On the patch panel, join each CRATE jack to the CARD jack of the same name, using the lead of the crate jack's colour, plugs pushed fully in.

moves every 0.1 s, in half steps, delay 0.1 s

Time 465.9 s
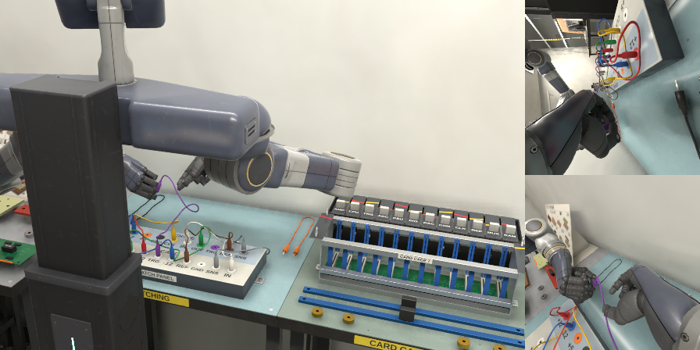C523 R446666612428566478483515598012t515528625i515565625m506543574r490540566l479539560e542629540 L429677615574561527466500594000t518463606i519449608m506456567r490458560l479459554e342642564

R459538510
R458522497
R460502494e480492520
R467488496e486484520
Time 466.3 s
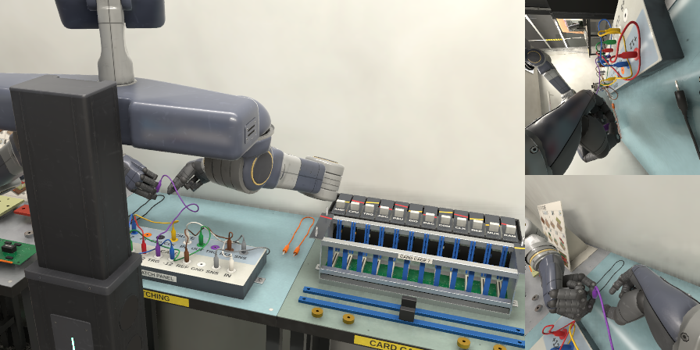C523 R437672617426564479486516598012t515528625i515566625m506543574r490540566l479539560e534633545 L429677615574561527466500594000t518463606i519449608m506456567r490458560l479459554e342642564

R473484496e487488516
R484490496e493490510
Re496496504
Lt499498499i501503498
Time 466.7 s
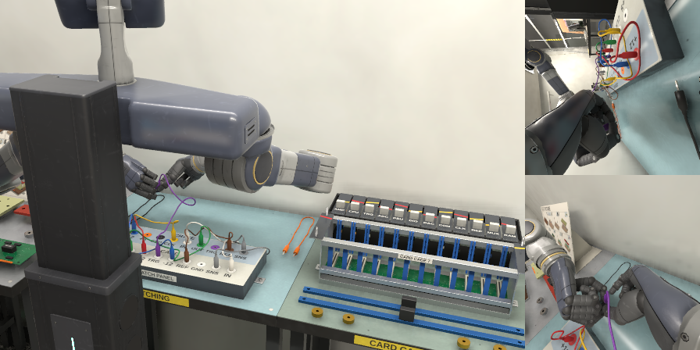C523 R431670617426564480486516598012t515528625i515566625m506543574r490540566l479539560e532629549 L429677615574561527466500594000t518463606i519449608m506456567r490458560l479459554e342642564

hold
hold
Li500504497
Lt500497499m500500499
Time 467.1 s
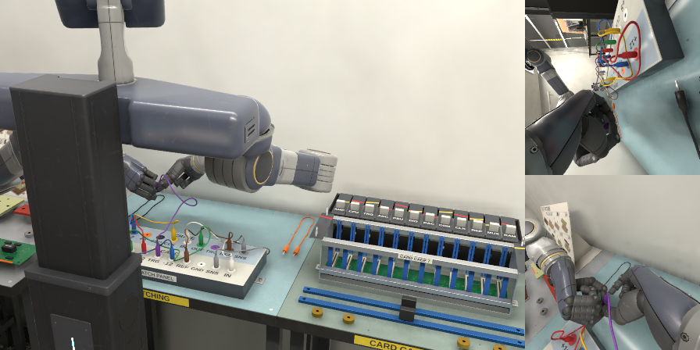C523 R431670617426564480486516598012t515528625i515566625m506543574r490540566l479539560e532629549 L429677615574561527466500594000t518463606i520449608m506456567r490458560l479459554e342642564

R499496496
R496494496 Lr500500499l500500499
R496494496 Lt500498499i501503498
Lm500500501r499500500l500501500
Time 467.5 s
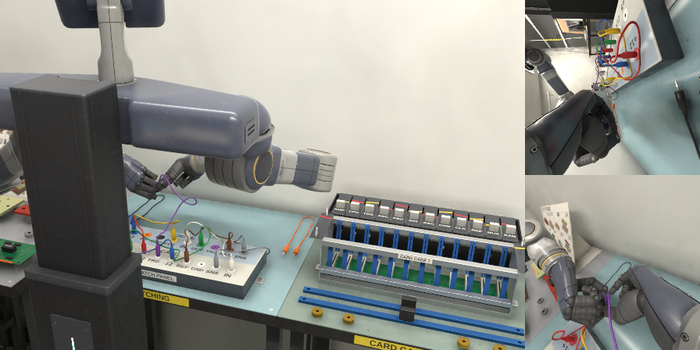C523 R431670616426564480486516598012t515528625i515566625m506543574r490540566l479539560e532629549 L429677615574561527466500594000t517463606i519449608m506456566r490458559l479459554e342642564

Lr500500501
hold
Lt500497499i500504498
Lm500500499r500500499l501499500
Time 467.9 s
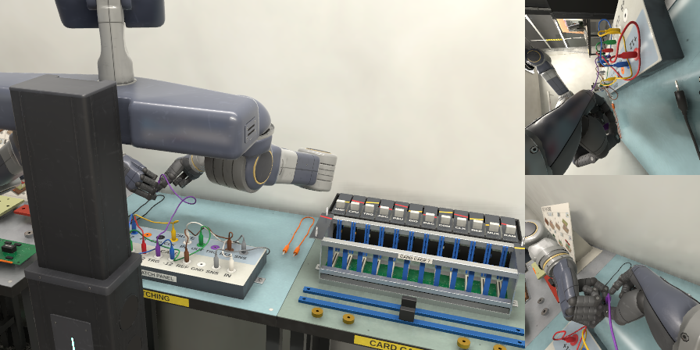C523 R431670616426564480486516598012t515528625i515566625m506543574r490540566l479539560e532629549 L429677615574561527466500594000t517463606i520449608m506456567r490458560l478460554e342642564

Lt500496499i500505497m500499499l500499499
Li501505497m500499498r500499498
hold
Ll500500499
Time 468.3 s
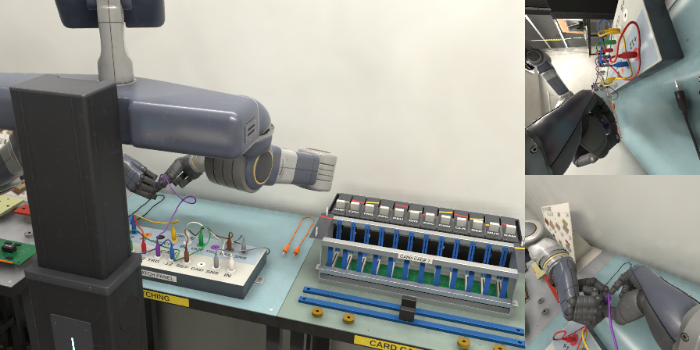C523 R431670616426564480486516598012t515528624i515566625m506543574r490540566l479539560e532629549 L429677615574561527466500594000t517463607i519449608m506456566r490458559l478459553e342642564

Rt500501500 Lm500500499
R499498496t500505500i500496500
hold
R499498496t500505500 Lt500498499i501504497m500500501
Rt500505500i500496500 Lr500501501l501500501
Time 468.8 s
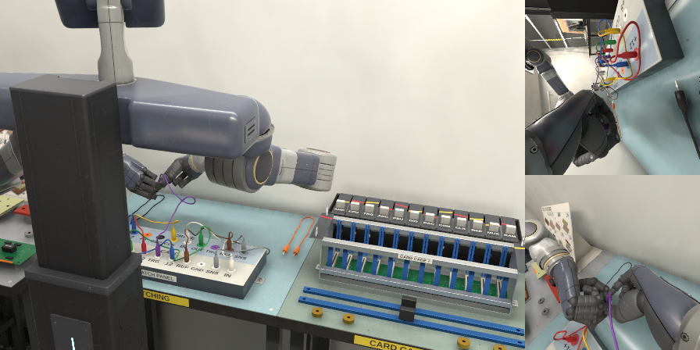C523 R430670616426564480486516598007t515531625i515563625m506543574r490540566l479539560e532629549 L429677615574561527466500594000t517463607i519449608m506455564r490458558l478459552e342642564

Ri500496500 Lm500501502l501500502
Rt500501500i500498500 Lm500501502r500501502
Rt501507498i501494498m500500499r500500499l500500499
Rt502517494i503484494m500500497r500500497l500500497
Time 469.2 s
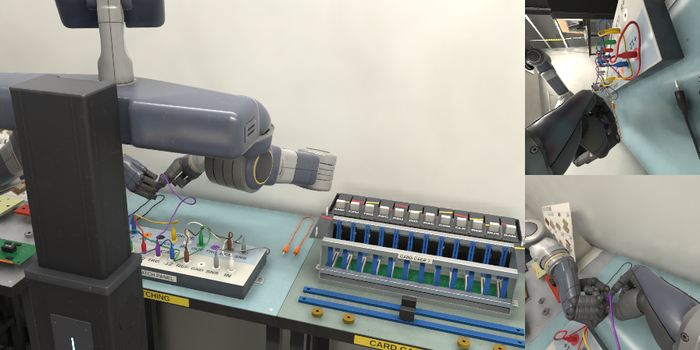C523 R430670616426564480486516598002t515535625i516560625m506543574r490540566l479539560e532629549 L429677615574561527466500594000t517463607i519449608m506456567r490459559l479459554e342642564

Rt503525490i504477490 Lt500497499
Rt503525490i504477490m500500497r500500497l501500497
Rm500500497r500500497l501501498
Rt503523490m500500497l501501498
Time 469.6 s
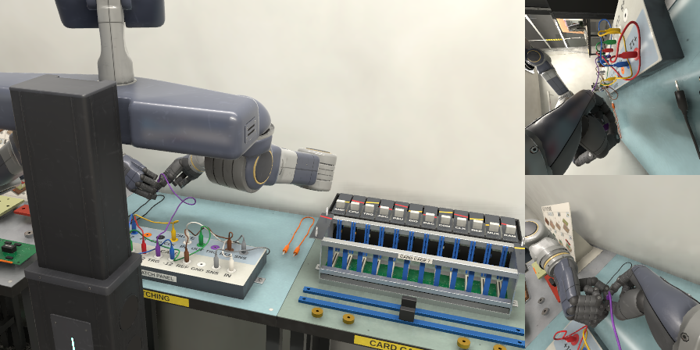C523 R430670616426564480486516598000t515538624i518558625m506543571r490540563l479539557e532629549 L429677615574561527466500594000t517463607i519449608m506457567r490459560l479459554e342642564

Rt503521491i502479491m500500497r500500497l500500498
Rt503519492i502481492m500500497r500500497l500500498
Rt502516494i500483493m500500497l500500498
Rt503518493i499481492m500500497r500501497l500501498 Lt501496498m500499499r499500499l500500499
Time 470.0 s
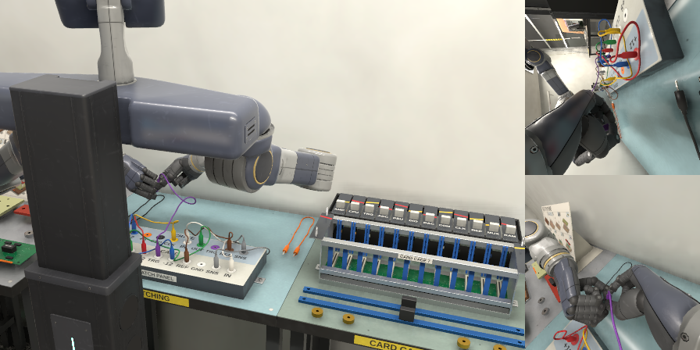C523 R430670616426564480486516598000t514539623i518559625m506544567r490540559l479540554e532629549 L428677615574561527466500594000t517463607i519449608m506457567r490459560l479459554e342642564

Rt504522491i504477490m500500497l500501498
Rt504524490i504476490 Lr500499498
Ri504476489m500501498r500501499l500501499 Lm500500499l500500499
Rl500501499
